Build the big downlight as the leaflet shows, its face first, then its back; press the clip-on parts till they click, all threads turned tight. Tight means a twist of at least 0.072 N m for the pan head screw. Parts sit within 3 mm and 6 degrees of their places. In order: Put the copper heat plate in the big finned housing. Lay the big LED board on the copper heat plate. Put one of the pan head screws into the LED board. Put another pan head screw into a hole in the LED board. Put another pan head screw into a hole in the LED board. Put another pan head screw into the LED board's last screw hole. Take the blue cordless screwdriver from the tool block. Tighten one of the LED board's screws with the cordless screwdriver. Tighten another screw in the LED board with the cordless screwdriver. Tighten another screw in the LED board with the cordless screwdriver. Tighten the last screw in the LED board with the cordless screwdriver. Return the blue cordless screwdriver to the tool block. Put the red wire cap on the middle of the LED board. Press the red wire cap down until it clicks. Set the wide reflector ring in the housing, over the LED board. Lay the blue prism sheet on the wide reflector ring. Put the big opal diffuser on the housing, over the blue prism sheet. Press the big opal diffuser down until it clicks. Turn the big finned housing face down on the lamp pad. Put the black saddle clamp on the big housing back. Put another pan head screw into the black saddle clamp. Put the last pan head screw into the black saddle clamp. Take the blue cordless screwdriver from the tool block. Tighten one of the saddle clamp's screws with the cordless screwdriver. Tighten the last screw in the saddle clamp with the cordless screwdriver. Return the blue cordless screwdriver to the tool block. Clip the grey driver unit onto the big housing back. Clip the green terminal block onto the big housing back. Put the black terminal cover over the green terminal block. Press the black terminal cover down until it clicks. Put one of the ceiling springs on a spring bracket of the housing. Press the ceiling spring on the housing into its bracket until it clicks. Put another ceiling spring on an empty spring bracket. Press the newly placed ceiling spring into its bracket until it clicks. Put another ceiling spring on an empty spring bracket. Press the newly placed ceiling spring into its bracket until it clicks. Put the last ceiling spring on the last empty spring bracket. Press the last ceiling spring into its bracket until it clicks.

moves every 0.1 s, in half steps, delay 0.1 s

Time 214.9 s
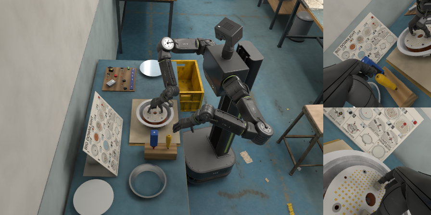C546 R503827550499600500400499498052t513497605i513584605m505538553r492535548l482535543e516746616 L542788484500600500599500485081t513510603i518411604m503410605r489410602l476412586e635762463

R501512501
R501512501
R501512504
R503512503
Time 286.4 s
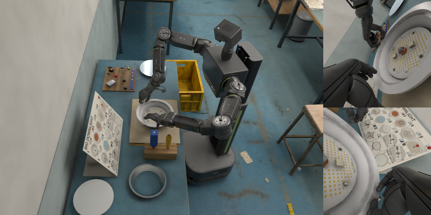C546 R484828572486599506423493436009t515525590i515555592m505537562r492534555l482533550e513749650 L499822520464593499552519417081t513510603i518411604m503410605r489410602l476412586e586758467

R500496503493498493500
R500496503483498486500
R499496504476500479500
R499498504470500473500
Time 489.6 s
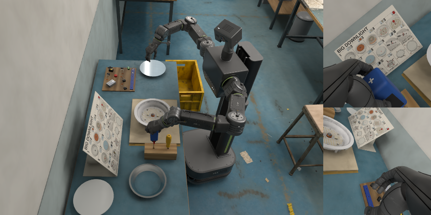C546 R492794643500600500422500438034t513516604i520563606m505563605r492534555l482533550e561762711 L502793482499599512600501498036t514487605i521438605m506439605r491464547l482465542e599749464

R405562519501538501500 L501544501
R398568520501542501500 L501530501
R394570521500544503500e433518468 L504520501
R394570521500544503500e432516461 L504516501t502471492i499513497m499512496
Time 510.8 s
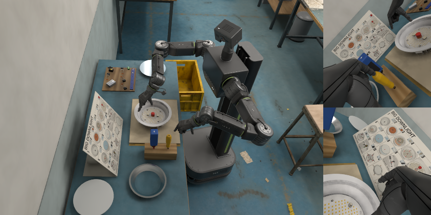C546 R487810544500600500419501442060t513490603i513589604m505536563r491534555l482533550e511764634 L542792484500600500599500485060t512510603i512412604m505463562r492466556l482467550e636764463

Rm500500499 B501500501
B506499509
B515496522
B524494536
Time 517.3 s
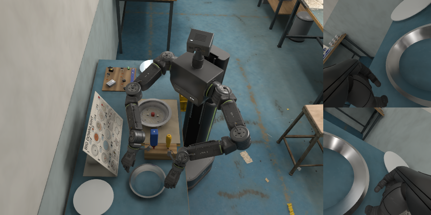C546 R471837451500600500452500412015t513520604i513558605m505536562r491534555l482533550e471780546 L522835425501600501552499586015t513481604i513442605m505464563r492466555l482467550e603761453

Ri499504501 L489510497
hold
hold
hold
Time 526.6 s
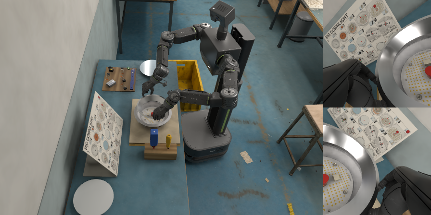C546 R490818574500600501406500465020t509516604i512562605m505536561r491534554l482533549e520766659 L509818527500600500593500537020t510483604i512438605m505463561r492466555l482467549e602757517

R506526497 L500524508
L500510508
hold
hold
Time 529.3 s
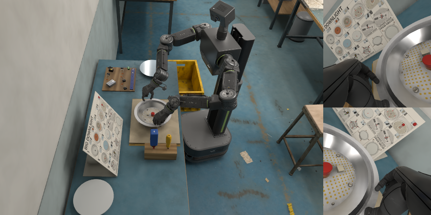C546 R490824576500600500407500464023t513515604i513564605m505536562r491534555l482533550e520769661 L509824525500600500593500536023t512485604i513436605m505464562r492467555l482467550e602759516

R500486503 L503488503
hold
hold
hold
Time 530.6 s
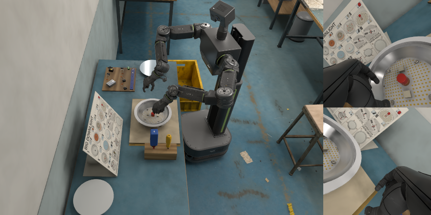C546 R491823601499600499405499470021t513516604i513563605m505536562r491534555l482533550e513759685 L507819548500600500595500530022t513485604i513437605m505464562r492466555l483467550e592755519

R510518643501510499500m500500499r500500499l500500499e499478615 L490504640500510500500m500500501r500499500l500500501
R509516641501510499500t500501500e506490619 L489506639501512501500t499499500i500501500m501500500l500500499
R509516641501512499500e513498620 L490508640501512501500
R509518641501512499500e521502620 L489510639501512501500r500500501l500500501
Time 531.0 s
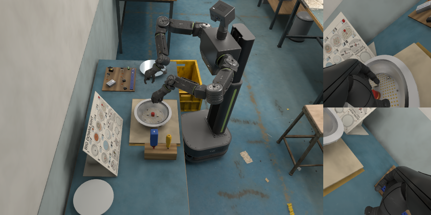C546 R492826624499600499403499475020t513517604i513563605m505536561r491534554l482533549e513756705 L505820572500600500597500524021t513484604i513438605m505464562r492466555l482467549e578755526

R509518641501512499500m500500501r500500501l501500501e530506623 L490512637500510500500r500501500l500500501e404500571
R507518640501510499500i500499500e540508622 L490514637500510500500t500499500i500501500r500500499l501500500e405504578
R507518640501510499500m500501500r501500500l501500500 L490514637500510500500m499500500r500500499e410506585
R507520640501510499500r500500499l500500499 L490516637501512501500l500500499e417512589
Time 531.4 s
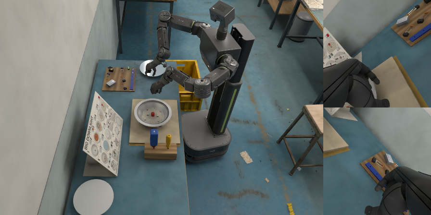C546 R493829647499600499402499482020t513517604i513563605m505536562r492534555l482533550e519757726 L503822595500600499598500518020t512483604i513439605m506464562r492466555l482467550e562755539

R509520639501510499500m500500501r500500501l500500501 L490518637501512501500i500499500m500500501r500500501l500500501
R510518637501510499500m500500501r500500501l500500501 L489518636501512501500e428508603
R510518637500512500500m500499500r500501500l500501500 L490520634501510501500e434500612
R510518637500512500500m500500499r500500499l500500499e606528603 L490524634501510501500e441506616
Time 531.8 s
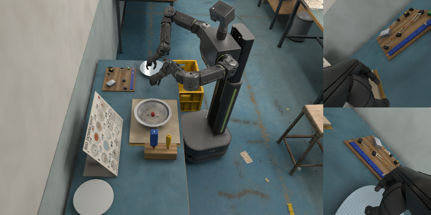C546 R494832671500600499401500487019t513517604i513562605m505536562r492534555l482533550e533760746 L501825618500600499599500512019t513483604i513438605m506464563r492466555l482467550e549756556

R509518636500510500500e613534596 L490528634501510501500e449518619
R509518636501510499500 L492530630500510500500e459530617
R509516627503510500500m500500499 L492532619501510501500e470542600
R507514612501510501500 L493534603501510501500e482562583
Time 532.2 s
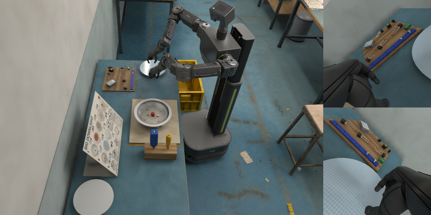C546 R495836694500600499400500493019t513517604i513562605m505536561r492534554l482533549e553765761 L499830641500600499600500506020t513483604i513438605m506464563r492466556l482467550e542760575

R507510586 L494534576501508501500e492572557
R506508562 L497532548e499570535
R504504535501502499500 L500524523e501550518
L500512508501502501500
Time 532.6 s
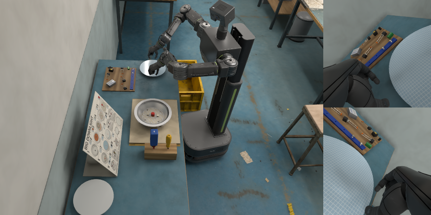C546 R496838709500600499400500497019t513517604i513562605m505536561r492534554l482533549e564766766 L498836654500600499600500502020t513483604i513438605m506464563r492466556l482467550e541771583

R501498504
hold
hold
L503498497
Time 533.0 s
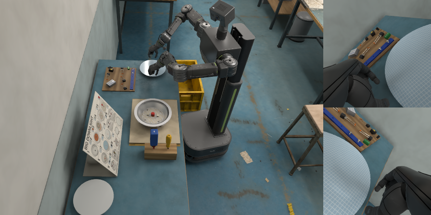C546 R496838710500600499400500497019t513517604i513562605m505536561r492534554l482533549e564766766 L498837654500600500600500501020t513483604i513438605m506464563r492466556l482467550e541772583

hold
hold
R503498494
hold
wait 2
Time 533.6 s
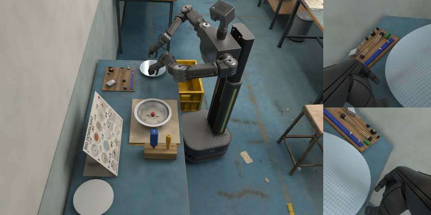C546 R496838710500600500400500497019t513517604i513562605m505536561r492534554l482533549e564766766 L498837654500600500600500501020t513483604i513438605m506464563r492466556l482467550e541772583

hold
R501512501501502501500 L499516499e503524503
R500526503 L494532500501498499500e507548504
R500536503 L494542500e510560504
R501534499 L497540500e511562506
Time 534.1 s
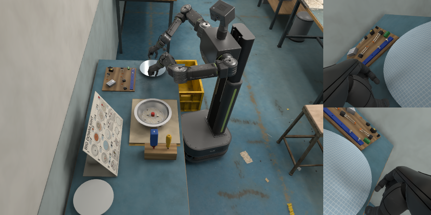C546 R496841710500600500400500498019t513517604i513562605m505536561r492534554l482533549e562766765 L497841654501600500600499502020t513483604i513438605m506464563r492466556l482467550e542778584

R503524492 L500528506e511552508
R503510486 L501514513e509536511
R503502483 L503504517e507528516
R503498483 L503500514e506522514
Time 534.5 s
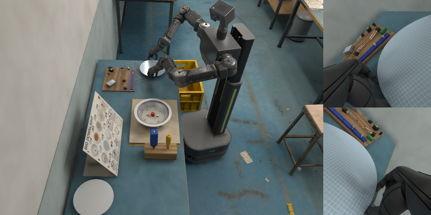C546 R496845709500600500400500498019t512517604i513562605m505536561r492534554l482533549e559767764 L497845656501600500600499502020t511483604i513438605m506464563r492466556l482467550e543785585

Le504518510
Li500501500
Lt503499500m500500499r500500499l500500499
L504498504
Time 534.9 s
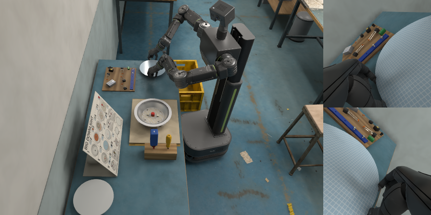C546 R496845708500600500400500499020t509517604i512563605m505536561r492534554l482533549e558767764 L497845657500600500600500502020t509483604i512437605m506464562r492466555l482467550e544787586

Lm500500498
Lr500500499l500500499
hold
R501494493 L504494504
R501490493 L504490504
R501486493 L503486506
R501476487 L504478499
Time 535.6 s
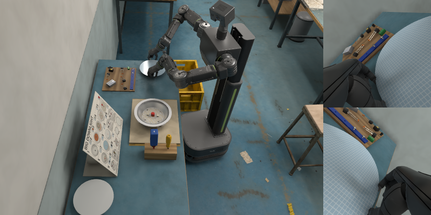C546 R496844708500600500400500499020t509517604i512563605m505536561r492534554l482533549e558766764 L497844657500600500600500502020t509483604i512437605m506464561r492466554l482467549e544787585

R503466477499498501500 L506468489500498500500
R501456459500496500500 L508458469e494466469
R501452436500494500500 L510452448501496501500e491440452
R498452417500492500500 L510452428501494501500e494420435
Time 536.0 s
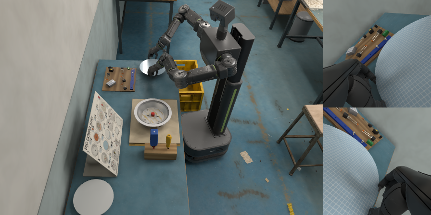C546 R496839704500600500400500498021t508517604i512563605m505536561r492534554l482533549e557766763 L497839654500600500600500503020t509483604i511437605m506464561r492466554l482467549e543782580

R500456407500492500500e433494465 L513456417500494500500e500414432
R498460402500492500500e428494456 L511460412500494500500e504410436
R501464400500492500500e424492449 L513464411500492497500e510412436
R500468398499492501500e422488442 L513468408500492497500e523432432
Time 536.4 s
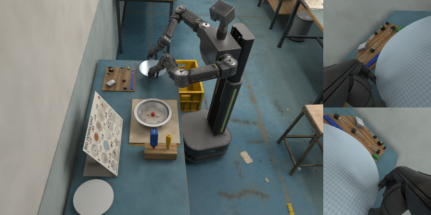C546 R495832690500600501400500494021t508517604i512563605m505536561r492534554l482533549e545764757 L498832639499600500600501507021t509483604i511437605m506464561r492466554l482467549e544767569

R501470397499492501500e421486435 L513470408500492497500e530464425
R500470395499492501500e422484428 L514472407500494500500
R501472397500490500500 L513474405500494500500
R501474397500490500500 L513476408500494500500
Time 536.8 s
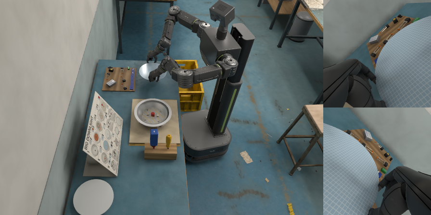C546 R494828674499600500401499490021t508517604i512563605m505536561r492534554l482533549e533762746 L500828623499600500599500512021t508483604i511437605m506464561r492466554l482467549e549762555

R501476397 L513478408500492500500
R501478397497492500500e440480412 L513478408500492500500
R501478394497492500500e442462403 L511478407500494500500e555478433
R501478394499492501500e449448398 L513478405501494499500
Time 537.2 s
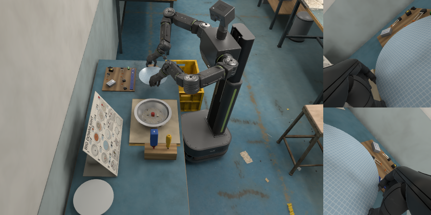C546 R494824658500600500401500485021t508516604i512563605m505536561r492534554l482533549e523759732 L501825607499600500599501516021t508483604i511437605m506464561r492466554l482467549e558760543

R500478395500492500500e456452394 L513480405500494497500
R501480397500492500500e464464397 L513482408499494499500
R501480397500492500500e472466395 L513484408500492500500
R501482397499492501500e479464394 L510484408500492500500
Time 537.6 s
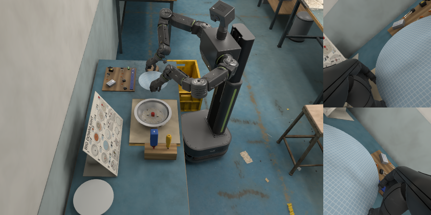C546 R493821641500600501402500481021t508516604i512563605m505536561r492534554l482533549e516752715 L503822591500600500598500520021t509483604i511437605m506464561r492466554l482467549e568757533

R501484397499490501500 L511484407500494500500
R501484397499490501500 L511486407500494500500
R503486395 L511486407500494500500
R501486397499492501500 L511488409500492500500
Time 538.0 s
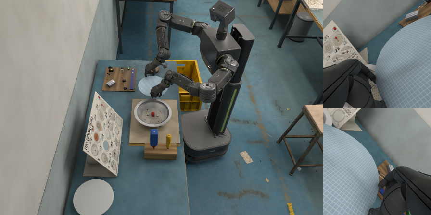C546 R492819624500600501403500477021t509516604i512563605m505536561r492534554l482533549e514749699 L504820575500600501597500524021t509483604i511437605m506464561r492466554l482467549e579757525

R501488397497492500500e500502407 L511488407500492500500
R500488395497492500500 L511490409500494500500
R503490395499492501500 L511492409500494500500e551496480
R503492395499492501500 L510494408500494500500
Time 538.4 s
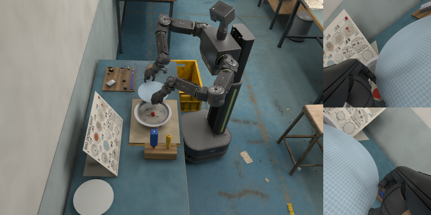C546 R492817607500600501404500473021t508516604i512563605m505536561r492534554l482533549e514749684 L506818558500600501596500528021t509483604i511437605m506464561r492466554l482467549e590757520

R501496397499490501500 L510494408500492500500
R501498397497490500500 L510498408500492500500
R501502397497492500500 L510502411499492501500
R503506401499492501500e525554415 L511508415499494501500
